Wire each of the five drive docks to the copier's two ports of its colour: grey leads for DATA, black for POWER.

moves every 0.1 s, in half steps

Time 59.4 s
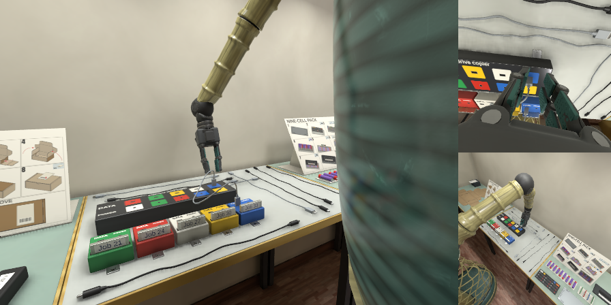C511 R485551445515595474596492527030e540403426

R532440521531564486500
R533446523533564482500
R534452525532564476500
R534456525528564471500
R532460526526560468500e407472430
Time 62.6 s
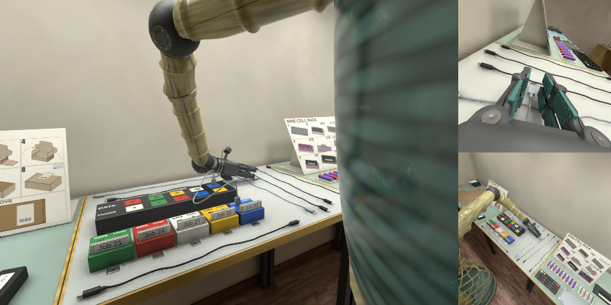C511 R523568481584530544546500411025e471456381

R508506502500502500500
R505506502
R505508502
R505508502
R506508503
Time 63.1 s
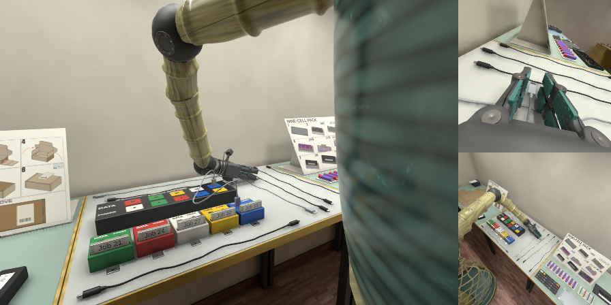C511 R524570482585530543545500411025e472458382

R506508503
R506508503
R505506502
R499500498
hold
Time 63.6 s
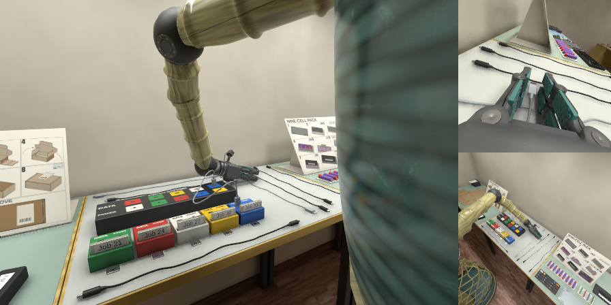C511 R525571482585530543545500411025e472459383

hold
hold
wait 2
R500498500
R500498500500500500475
hold
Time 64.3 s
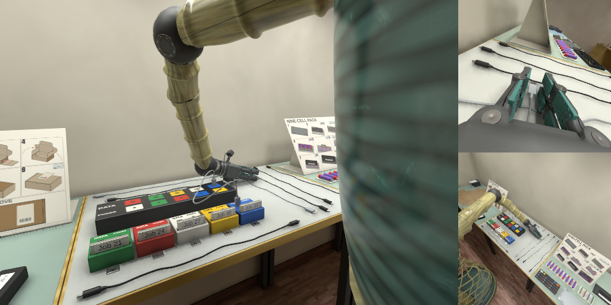C511 R525571482585530543545500411025e472459383

hold
hold
R500498500
R500490500
R500478500
